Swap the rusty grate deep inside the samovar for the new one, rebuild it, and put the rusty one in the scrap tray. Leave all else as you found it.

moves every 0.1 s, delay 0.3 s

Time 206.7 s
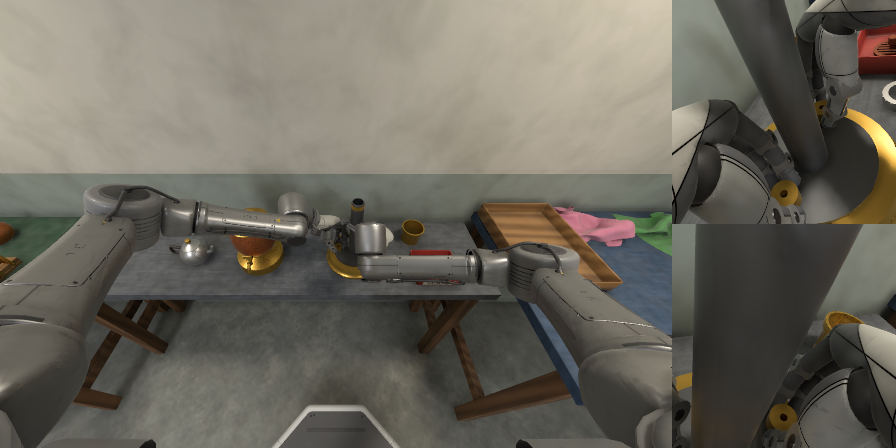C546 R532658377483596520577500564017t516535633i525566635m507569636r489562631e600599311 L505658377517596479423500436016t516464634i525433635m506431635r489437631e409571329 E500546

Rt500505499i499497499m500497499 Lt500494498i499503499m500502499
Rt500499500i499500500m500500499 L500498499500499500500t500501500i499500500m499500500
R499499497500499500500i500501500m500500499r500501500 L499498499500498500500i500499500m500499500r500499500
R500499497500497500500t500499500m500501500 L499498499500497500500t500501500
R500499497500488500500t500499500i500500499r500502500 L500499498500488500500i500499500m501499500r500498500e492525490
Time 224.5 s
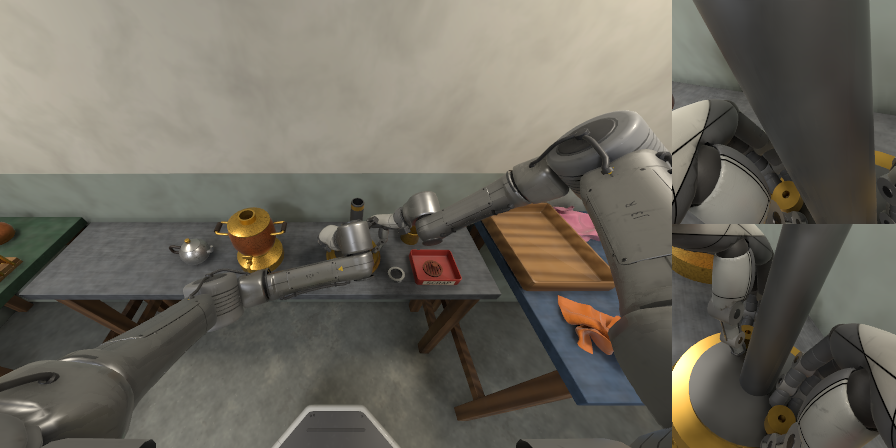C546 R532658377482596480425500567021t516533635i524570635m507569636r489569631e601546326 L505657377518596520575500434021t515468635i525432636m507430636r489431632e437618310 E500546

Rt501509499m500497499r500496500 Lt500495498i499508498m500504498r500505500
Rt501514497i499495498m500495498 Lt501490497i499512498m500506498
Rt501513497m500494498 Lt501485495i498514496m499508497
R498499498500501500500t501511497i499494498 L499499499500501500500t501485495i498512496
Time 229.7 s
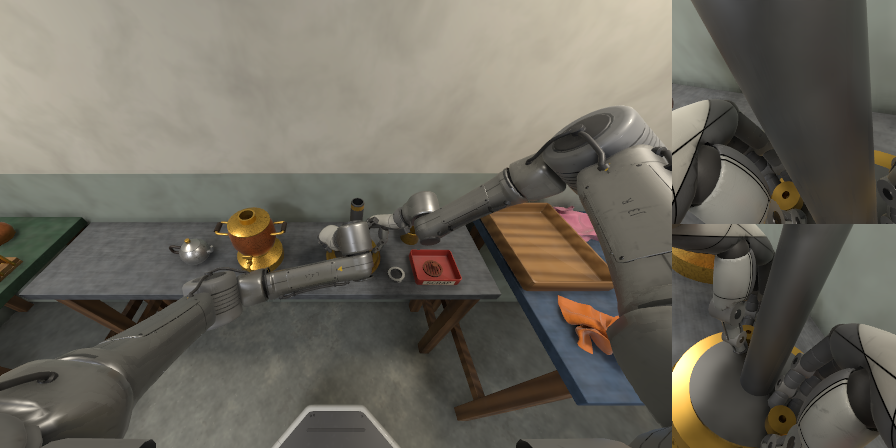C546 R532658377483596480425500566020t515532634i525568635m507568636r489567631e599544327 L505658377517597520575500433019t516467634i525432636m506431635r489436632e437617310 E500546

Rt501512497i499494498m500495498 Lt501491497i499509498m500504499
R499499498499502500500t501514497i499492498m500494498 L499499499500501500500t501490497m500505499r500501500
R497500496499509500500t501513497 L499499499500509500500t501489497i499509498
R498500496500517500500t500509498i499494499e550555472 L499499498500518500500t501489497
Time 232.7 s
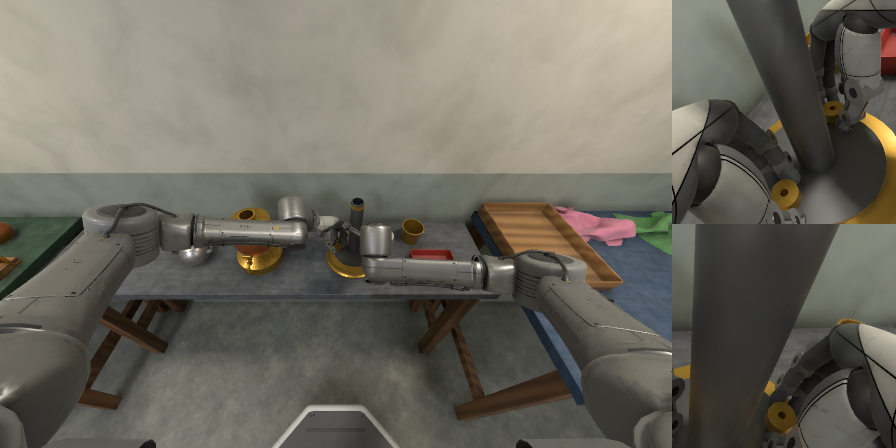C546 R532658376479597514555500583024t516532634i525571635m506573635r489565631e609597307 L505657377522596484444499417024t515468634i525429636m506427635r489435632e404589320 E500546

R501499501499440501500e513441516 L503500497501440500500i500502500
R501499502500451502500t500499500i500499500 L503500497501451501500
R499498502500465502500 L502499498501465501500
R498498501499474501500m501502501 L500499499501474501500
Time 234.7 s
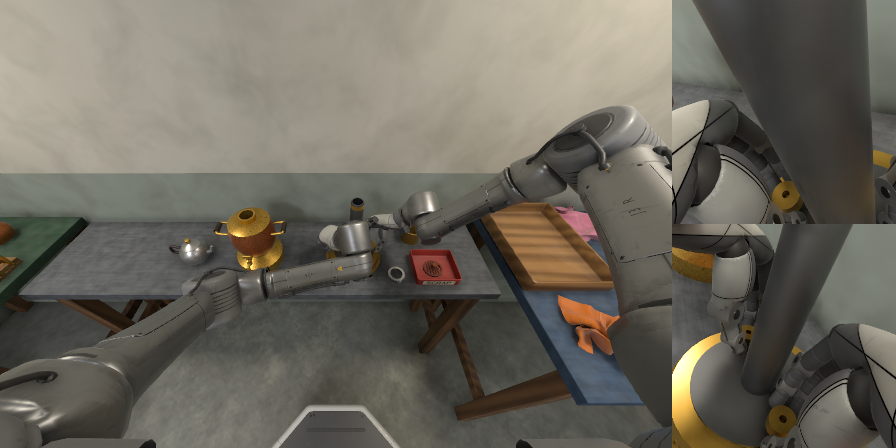C546 R532658377483596480425501566022t515531634i525569635m506570635r489567632e599544327 L505657377518596520575500434022t515469634i525430635m507430636r489433632e437617311 E500546

Rt500505499i500497499m500497499 Lt501496500r500506500
Rt501510497i499494498m499495498 Lt501494500r500505499
R499500498500502500500t500506499i499496499m500497499 L499499499500502500500t501495498i500503499m500503499r500494499
R498501496500510500500t500506498 L499499499500510500500t501490497i499506499m500504499
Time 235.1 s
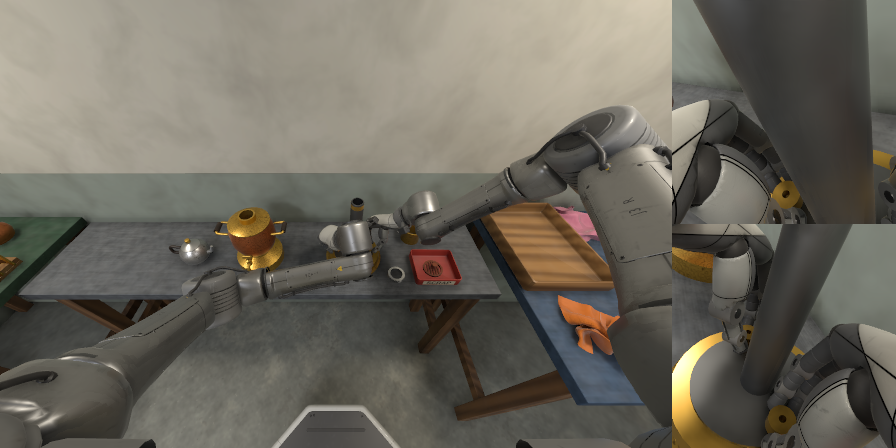C546 R532658377483596480425501566021t516532634i525568636m507570635r489562632e599544327 L505657377518596520575500434021t516466635i525429636m506429636r489441632e437617311 E500546

R499500496500518500500t500507498i499495498m500497499e550556471 L498499500500519500500t501486495i499509498m500506498
R502499496501522500500t500510497e545561467 L498499500501523500500t501486496
R502499497501524500500t500509497i500495498m500494498e530552471 L498499499501524499500t501485495
R501499497501527500500t500510497i499493498m500492498 L498499499500526499500t501485495
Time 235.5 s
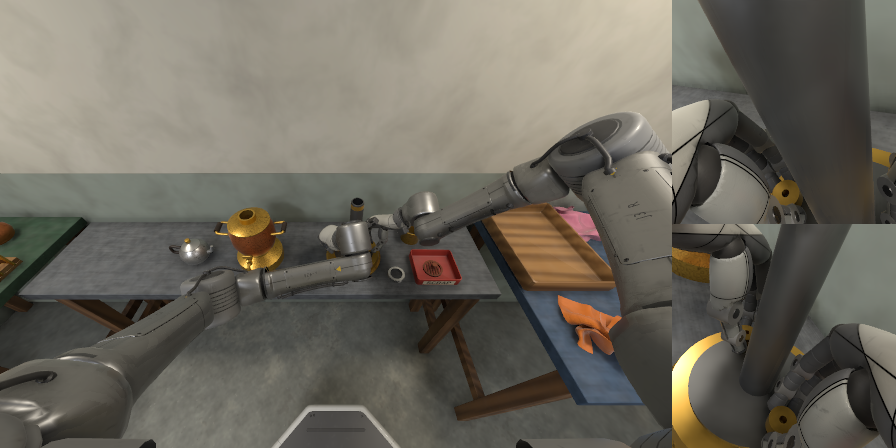C546 R532658376482596481431501573017t516534634i524566635m507569635r489563632e611555320 L506657377520596518568500427018t516464634i525430635m506430635r489437631e432616311 E500546

R500500496501539500500t500509497e511557474 L498499501500539500500t501485495e458478506
R500500496501552500500t500509497i499493498e498561478 L497499501500552500500t501485495
R500500496501560500500t499509498m499493498e481558488 L497499502499560499500t501485495
R499499496501561500500t499508498m499491497e466550499 L497499502499560499500t501486495
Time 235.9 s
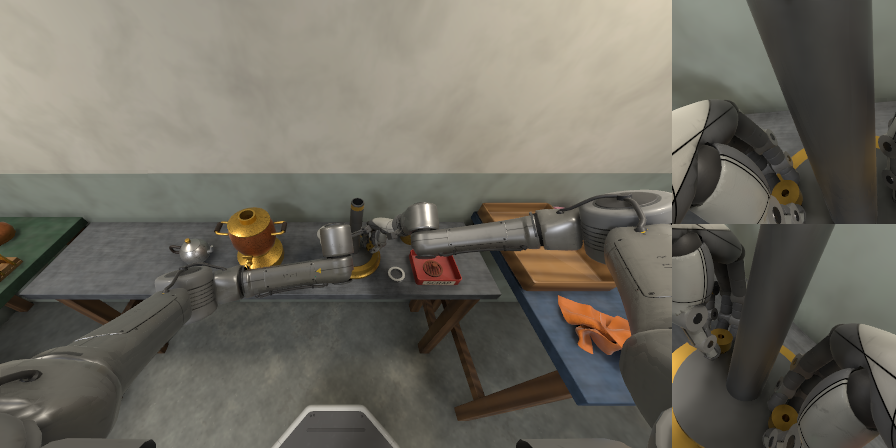C546 R532658376477597488456501590016t516537633i525566635m507571636r489563632e619571312 L505658377524596512544500410016t516463634i525431635m506430635r489436631e423613312 E500546

R499499496501551500500t499508497e462538505 L498499502500550498500t500486495m500506498
R500499496501539500500t499508497m500491496e465527506 L499499502500538498500t500486495
R501499496500532499500t499508497e467521507 L500498502500532499500t500486496
R501499497500529499500t499509497e468518506 L501498502500528500500t500486496m500505499
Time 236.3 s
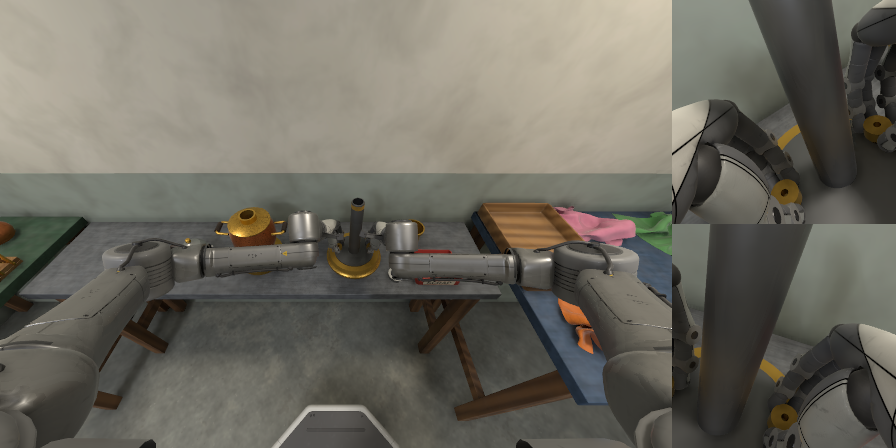C546 R532658377475597508531500595016t516537633i525567635m507571636r489563632e614593306 L505658377524597491467499406016t516463634i525431635m506429635r489436631e406596318 E500546

R501499497500519499500t499509498 L500498502500518500500t500486496i499507498
R501499496500508499500t499509497m499492497 Lt500485495
Rt499510497 Lt500485495
Rt499509497 L500498500t500485495
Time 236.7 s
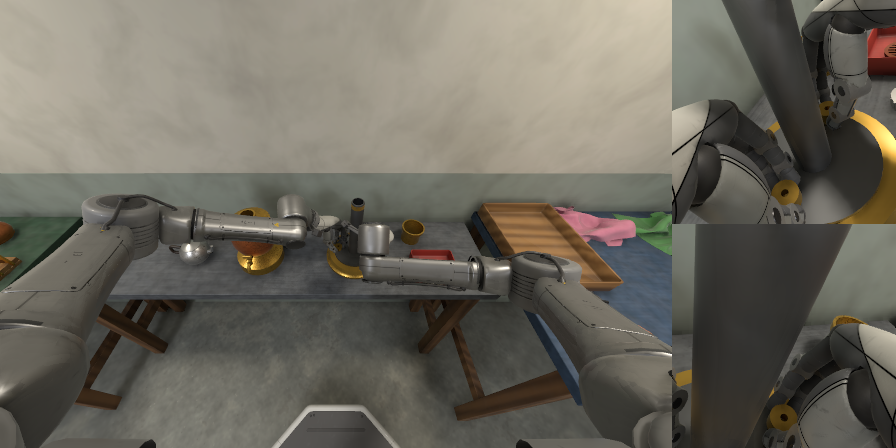C546 R532658377482596520575500566016t516536633i525566635m507570635r489563632e600604308 L505658377518596480424500435016t516464634i525432635m506430635r489436631e409571329 E500546

Rt499507498i499495498m500494498 Lt500489497i499505499m500503499
R501499496t500502499i500498499m500498499 Lt500496499i500502500m500501500
R500499496500499500500t500499500i500501500m500501500 L499498499500499500500t500501500i500500499m500499500
R500499496500498500500r500501500 L499498499500498500500i500499500r500499500
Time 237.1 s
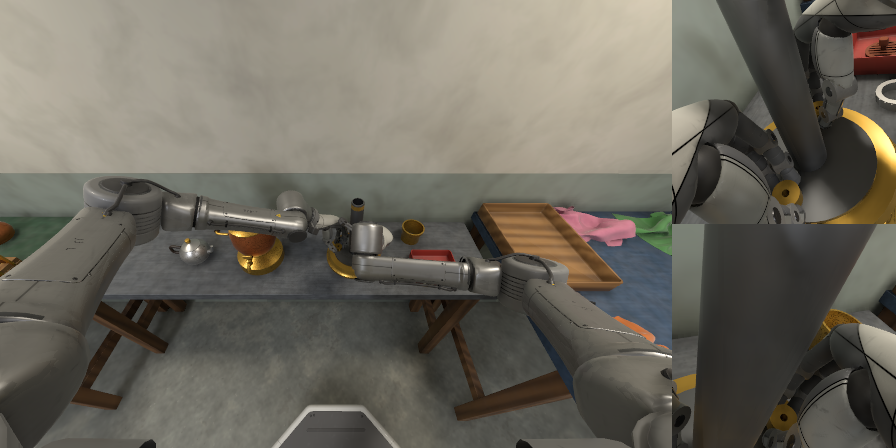C546 R532658377484596521577499563016t516536633i525567635m507570635r489563632e599604309 L505658377517596479422500437016t516464634i525432635m506430635r489436631e409571329 E500546

R500499497500495500500t500499500i499500500r500502500 L500499499500495500500t500501500m500499500r500498500
R500499498500485500500t500499500i499500500m500501500r500502500 L500500497500485500500t500501500i500499500m500499500r500498500e490531487
R500499499499473500500t499497500i499501500m500503500r500504500 L500500496500474500500t500503500i500497500m500497500r500496500
R501499499499466500500t499497500i500502499m500504500e533476496 L500500496500467500500t499507500i499495500m500496500r500493500
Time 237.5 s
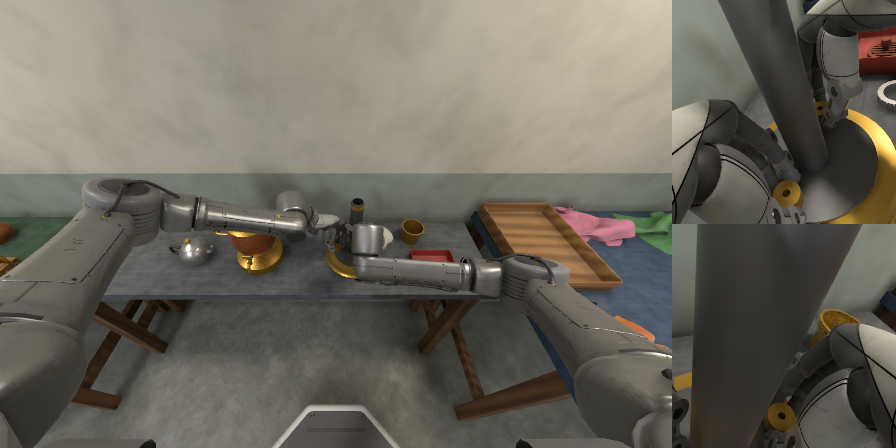C546 R532658376483596520575499566020t516535633i526570636m507572636r489564632e600604308 L505657377518596479424500435020t516466634i526430636m506429635r489435631e408572329 E500546

R501498500500459501500m500502500r500503500 L501499497500459500500t499506500m500496500r500493500
R501499501500450501500e537463495 L502500496501449500500i499499500m500499500
R502499501499442501500m500499500 L502500496501442500500m500501500
R501499501499439501500e519442513 L503499497501440500500e550547487
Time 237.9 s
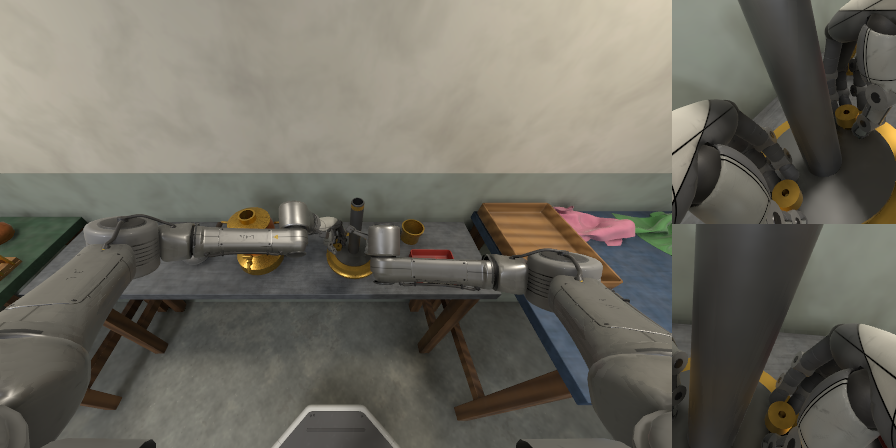C546 R532658376477597510540500592026t516532633i525573635m507575636r489568632e612596306 L505657377525596488459499409030t515471634i525426636m506425636r489428631e404592319 E500546

R500499502499446502500t500499500i500501500r500501500 L503500497500447501500
R500498502500461502500 L502500498500460501500
R498498501500472501500 L501499499500471501500
R497499500499476501500m500502501 L500499498501476501500e532507500
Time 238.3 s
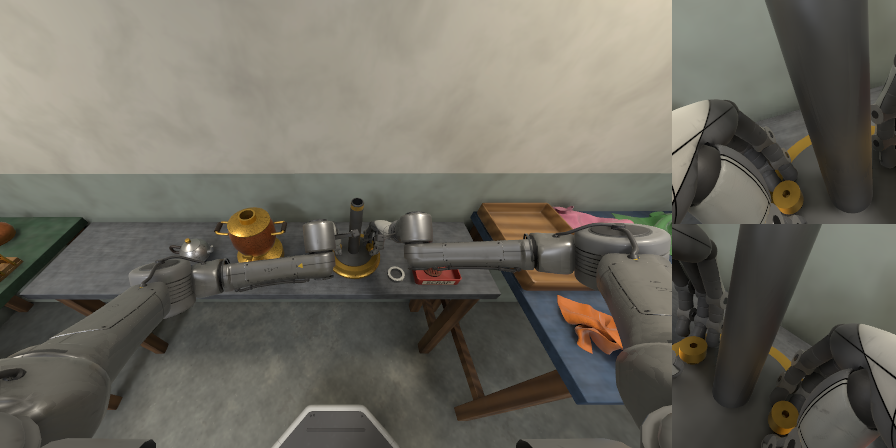C546 R532658376477597490462501593025t515531633i526573635m506572634r489569632e620574311 L505657377526596509537499407030t515472634i524426636m506426636r489426631e419612313 E500546

R496500500499476501500m501503501 L501499498500477501500
R500499502500481500500 L501500499500481501500
R501498502 L500500499500489501500
Rr500502501
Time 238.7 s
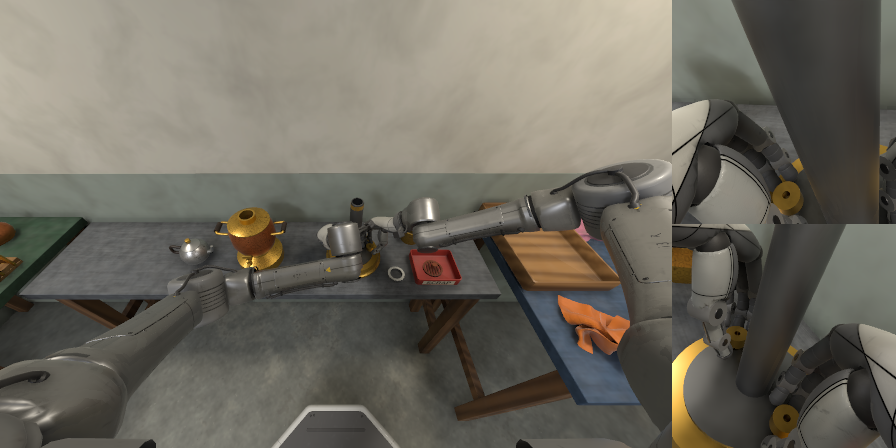C546 R532658376480596482434500575027t515531633i526573635m507573635r489568631e613559319 L505657377521596518565499424030t515472634i524426636m506426636r489426631e430616311 E500546

Rt500499500m499499500r500503500
R499499497500500499500t500498501r500504500
Rr500505500
Rt500498501r500503500
